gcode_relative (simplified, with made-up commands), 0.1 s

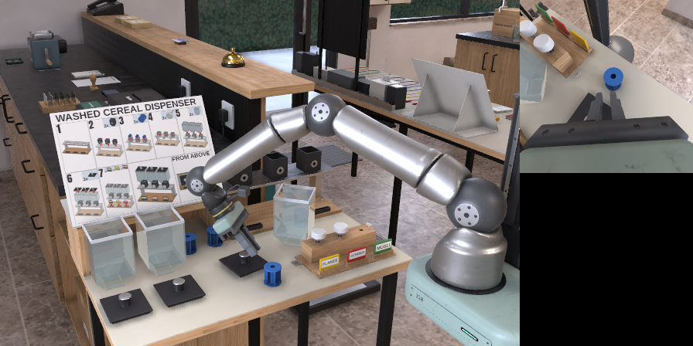R 341 -416 79, -45 42 -78, 70 72 -1, 13. Base. Camera 922 714 809, -43 -82 -38, -88 47 0

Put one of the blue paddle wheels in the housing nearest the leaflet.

G91 G1 X3.5 Y3.0 Z-6.9 A0.5 B0.0 C0.3 S13.3
